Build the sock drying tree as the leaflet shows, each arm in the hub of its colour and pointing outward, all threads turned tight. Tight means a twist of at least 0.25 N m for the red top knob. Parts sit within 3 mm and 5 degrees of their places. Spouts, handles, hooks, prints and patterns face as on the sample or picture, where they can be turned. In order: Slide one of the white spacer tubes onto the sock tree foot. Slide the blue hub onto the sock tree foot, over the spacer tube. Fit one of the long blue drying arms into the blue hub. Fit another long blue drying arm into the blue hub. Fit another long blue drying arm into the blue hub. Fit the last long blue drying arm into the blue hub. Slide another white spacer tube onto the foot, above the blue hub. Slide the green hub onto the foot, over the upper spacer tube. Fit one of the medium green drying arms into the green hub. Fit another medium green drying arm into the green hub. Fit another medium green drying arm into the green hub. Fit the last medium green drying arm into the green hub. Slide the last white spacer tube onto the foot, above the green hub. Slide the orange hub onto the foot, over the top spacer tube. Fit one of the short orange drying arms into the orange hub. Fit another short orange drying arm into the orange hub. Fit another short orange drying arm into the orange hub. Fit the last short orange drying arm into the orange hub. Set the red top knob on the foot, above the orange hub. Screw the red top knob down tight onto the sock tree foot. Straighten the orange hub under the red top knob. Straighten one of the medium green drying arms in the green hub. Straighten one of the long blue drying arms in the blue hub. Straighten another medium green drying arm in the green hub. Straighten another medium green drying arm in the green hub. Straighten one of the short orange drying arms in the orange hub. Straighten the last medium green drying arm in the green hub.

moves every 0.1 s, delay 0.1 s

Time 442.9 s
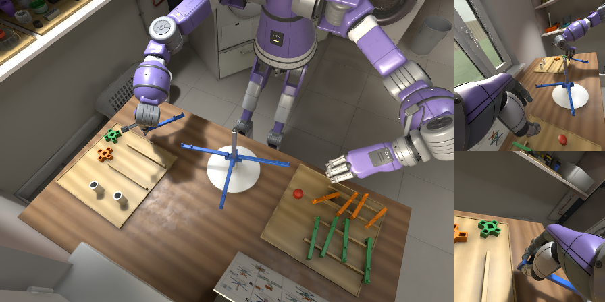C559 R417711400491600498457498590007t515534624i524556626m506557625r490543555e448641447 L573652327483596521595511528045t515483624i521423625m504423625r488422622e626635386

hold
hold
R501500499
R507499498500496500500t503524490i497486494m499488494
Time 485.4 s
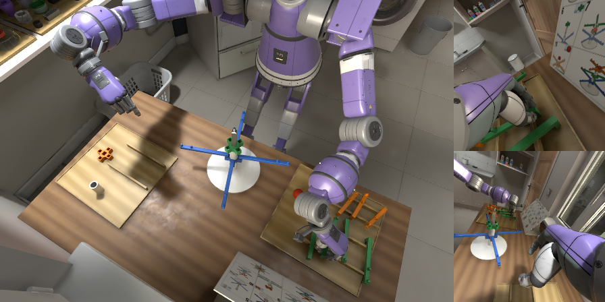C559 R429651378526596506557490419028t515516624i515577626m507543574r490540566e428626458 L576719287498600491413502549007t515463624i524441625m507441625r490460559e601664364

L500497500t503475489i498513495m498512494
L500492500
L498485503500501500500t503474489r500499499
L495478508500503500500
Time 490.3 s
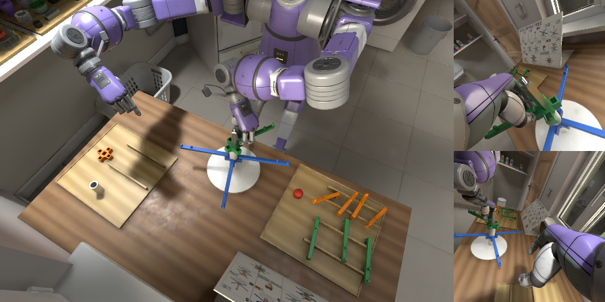C559 R429652379526596506557490419028t515516624i515577626m507543574r490540566e428627458 L511682370498600494444504583006t513462624i524442624m505440625r489457556e556608357

L499504500502498499500
L499500500502498498500
L499497500501498498500
L499495500501498498500
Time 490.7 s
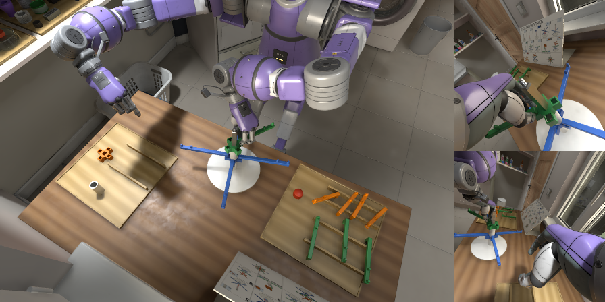C559 R429652378526596506557490419028t515516624i515577626m507543574r490540566e428627458 L511682370499600495442504582007t513463624i524442625m505440625r489457556e556608357

L499495500501499498500
hold
hold
hold
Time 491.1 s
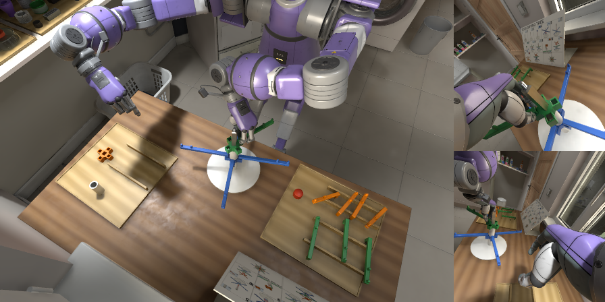C559 R429651378526596506557490419028t515516624i515577626m507543574r490540566e428626458 L511680370501600496442504581007t514463624i524441625m505440625r489457556e555607358

L500499500501500499500e499494502
L500498500502500498500e497490504
L500498500501500498500e498492503
Le499497501
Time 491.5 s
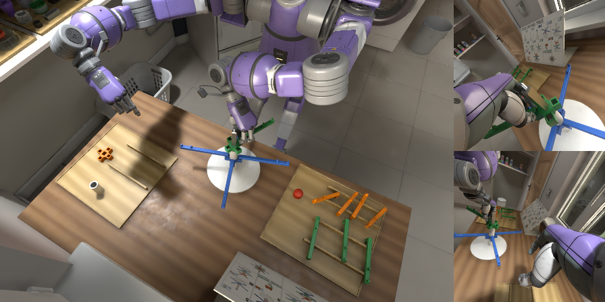C559 R429651378526596506557490419028t515516624i515577626m507543574r490540566e428626458 L511680370503600498442504581007t514463624i524441625m505440625r489457556e555605359

hold
hold
hold
L500499500501500499500
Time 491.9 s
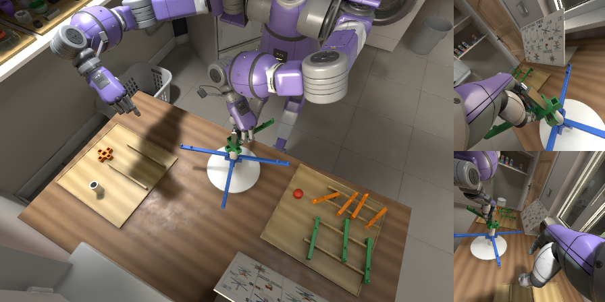C559 R429652378526596506557490419028t515516624i515577626m507543574r490540566e428626458 L511680370503600497442504581007t514463624i524441625m505440625r489457556e554605359

L500498500501500498500
L500498500501500498500
L500499500
Lt503475489
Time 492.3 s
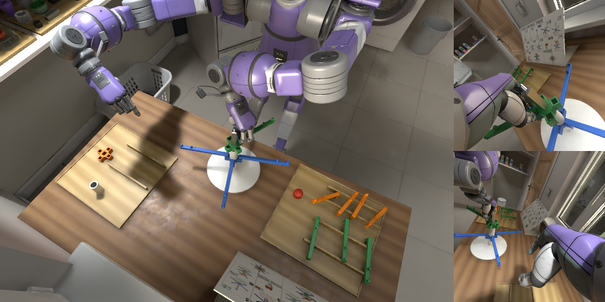C559 R429652378526596506557490419028t515516624i515577626m507543574r490540566e428626458 L511679370505600499442504581007t514463624i524441625m505440625r489457556e554604359

hold
L501501500500500501500
L502505501497501505500
L504509501495502509500t502481493i498509497m500510496
L503508501496502507500t501493498i499503499m500504499
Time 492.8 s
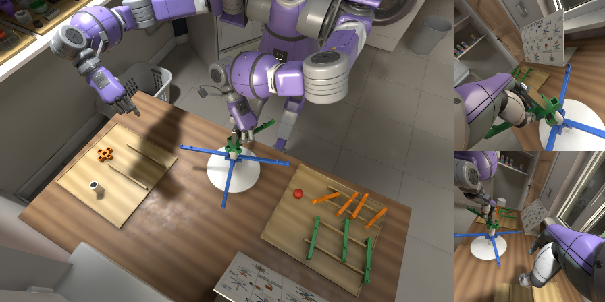C559 R429652378526596506557490419028t515516624i515577626m507543574r490540566e428626458 L511680370501600496443504582007t514463624i524441625m505440625r489457556e554605359

R500500500 L502504501498500503500t500501500i500499500m500499500
Lt500501500i500499500m500499500
L500501500500500500500t500501500i500498500m500498500
Lt500502500i500498500m500498500
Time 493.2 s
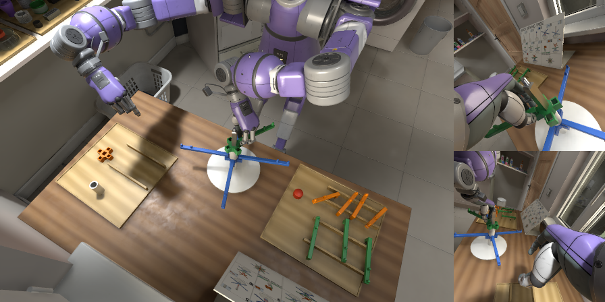C559 R429652378526596506557490419028t515516624i515577626m507543574r490540566e428626458 L512682370496600493443504582011t514465624i524440625m506438626r489457556e555605358

L500500500t500507500i500494500m500494500r500501501
Lt501509500r500501505
Lt501506500i500497500m500498500r501503507
Lr501502507
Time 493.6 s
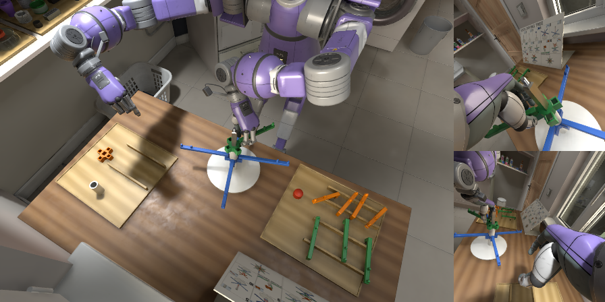C559 R429652378526596506557490419028t515516624i515577626m507543574r490540566e428626458 L512682370496600493443504582023t514472624i524434625m506433626r489458559e555605358

L500499500t501500500r500501505
L501497501m501501500r500500503
L503493501
L506489498r500500501
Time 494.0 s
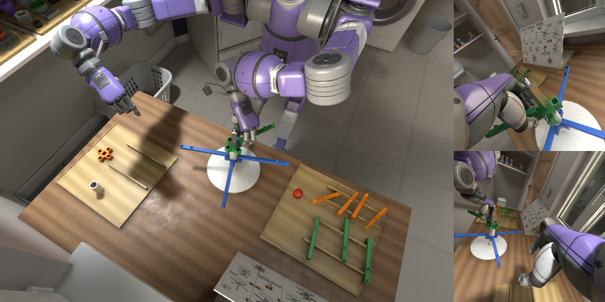C559 R429652378526596506557490419028t515516624i515577626m507543574r490540566e428626458 L512681370496600493443503582023t515473624i524434625m506434626r490460565e556605358

L510488492
L515490481
L520494469500499500500
L524500458500498500500e538494487
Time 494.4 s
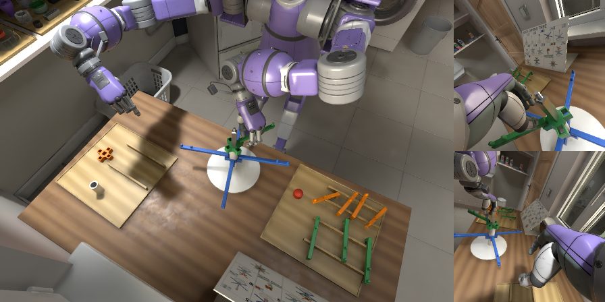C559 R429652378526596506557490419028t515516624i515577626m507543574r490540566e428626458 L517676365496600493443503582023t515473624i524434625m507434626r490460566e561602356

L527506450500497500500t500501500i500499500m500499500e542497487
L528509448500496500500e541501489
L530511447500495500500e539505491
L531511447499493501500
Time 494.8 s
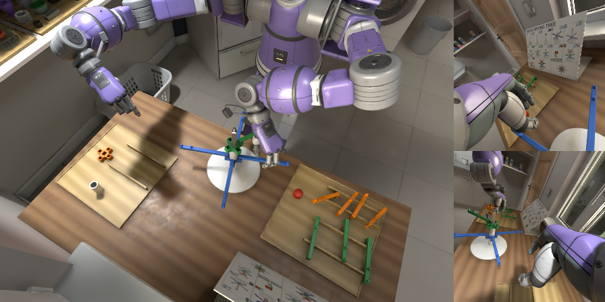C559 R429652378526596506557490419028t515516624i515577626m507543574r490540566e428626458 L530679343496600493439503579025t515473624i524433625m507433626r490460566e582601351

L532514448499491501500
L532517450500488500500
L533519450500486500500e521513497
L533522452499485500500e515514498
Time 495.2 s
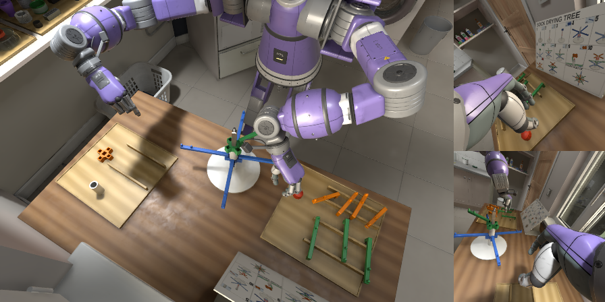C559 R429652378526596506557490419028t515516624i515577626m507543574r490540566e428626458 L542685325497600493429503570025t515473624i524433625m507433626r490460566e592605350

L531524454499485500500e513523498
L531527454499484500500e509529498
L530531455500483500500e501528498
L526529459499485501500e494523499
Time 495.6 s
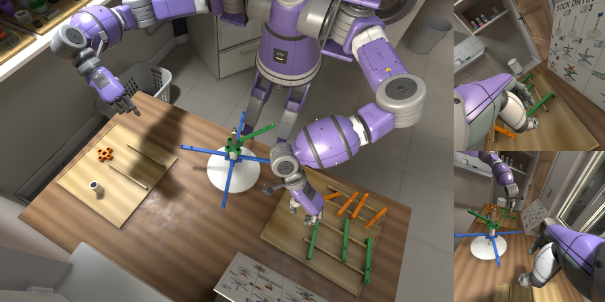C559 R429652378526596506557490419028t515516624i515577626m507543574r490540566e428626458 L556695306499600492415503553025t515474624i524433625m507433626r490460566e597614349

L520526466499487501500
L514519475499490500500
R500502500500500500500 L509515484499494500500
R500500500 L502506492
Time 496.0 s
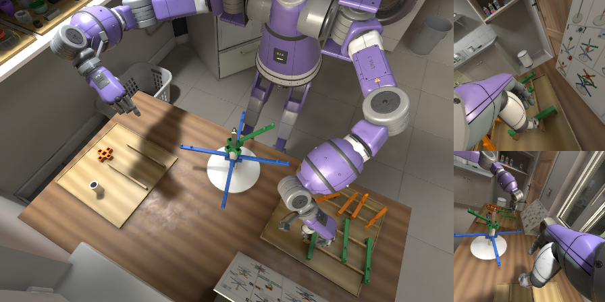C559 R429652378526596506557490419028t515516624i515577626m507543574r490540566e428626458 L565705294500600492407503537025t515474624i524433625m507433626r490460566e594623349

L501502498499499500500
hold
L499500501500500500500
L499501499
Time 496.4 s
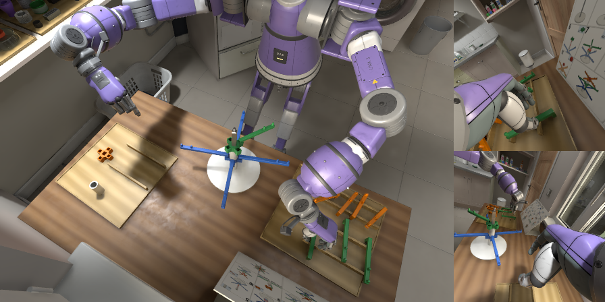C559 R429652378526597506557490419028t515516624i515577626m507543574r490540566e428626458 L566706292500600491407503536025t515474624i524433625m507433626r490460566e593624349

L499504495
L499509490
L498516485
L498522483
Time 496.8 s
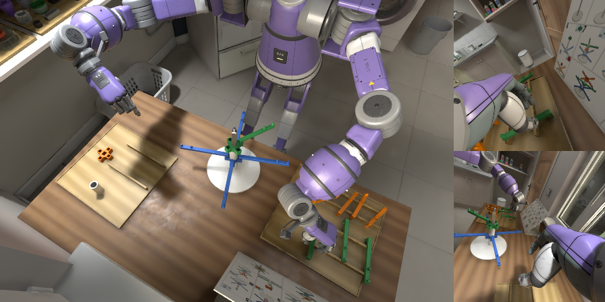C559 R429652378526597506557490419028t515516624i515577626m507543574r490540566e428626458 L565710289499600491407503536025t515474624i524433625m507433626r490460566e589628349

L499523488
L500522494
L500516498
L500509499
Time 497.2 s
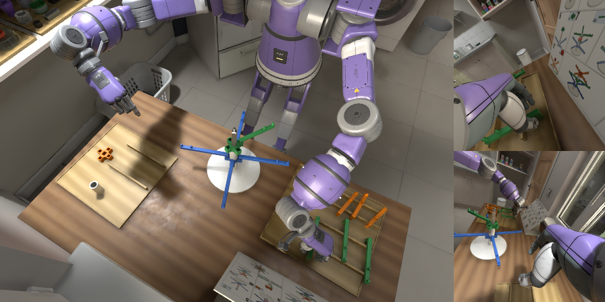C559 R429652378526597506557490419028t515516624i515577626m507543574r490540566e428626458 L565718285500600491407503536025t515474624i524433625m507433626r490460566e584634350

L499504500
hold
L500500500
Lt500497500i500502500m500504500
Lt500495500i500504500m500506500
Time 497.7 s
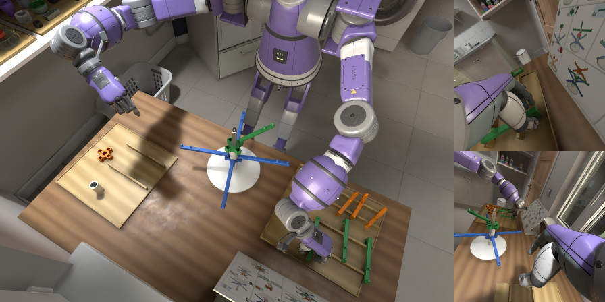C559 R429652378526597506557490419028t515516624i515577626m507543574r490540566e428626458 L565719285499600491407503536025t515474624i524433625m507433626r490460566e583636351

Lt500495500
Lt500496500i500504500m500506499
Lt500496500i500504500m500506499
Lt500496500i500504500m500505500
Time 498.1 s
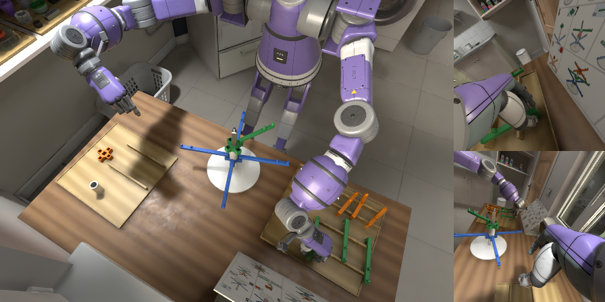C559 R429652378526596506557490419028t515516624i515577626m507543574r490540566e428626458 L565719285499600491407503536015t515468624i524437625m507440625r490460566e583636351

Lt500501500i500504500m499500500
Lt500501500i500504500
Li500505500
Li500505500
